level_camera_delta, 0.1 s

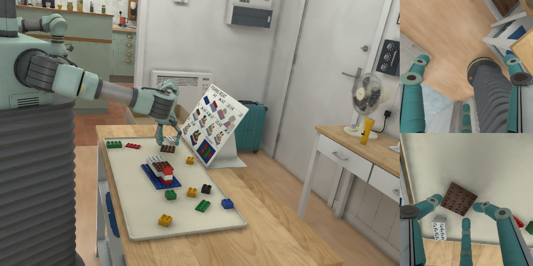R -91 604 1459, 0 100 0, -100 0 3, 54, tips 0 -58 147, 20 11 147, -20 11 147. L -668 419 1757, 0 100 0, 100 0 7, 142, tips 0 82 147, 71 -41 147, -71 -41 147. Base. Camera 648, 4 35 94, 99 -12 0

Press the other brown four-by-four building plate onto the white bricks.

R500518499500501500499t500500500i500500500m500500500 L500500500500500500500 B500500500
